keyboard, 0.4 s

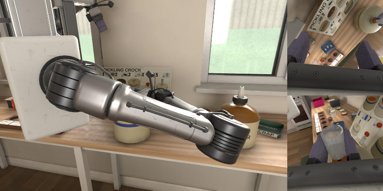R -69 256 769, -87 0 49, 49 0 87, 33. L -219 -38 1010, 36 93 10, 26 0 -96, 94. Base. Camera 466, -1 33 95, 100 3 0

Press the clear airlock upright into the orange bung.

R> f16 x10
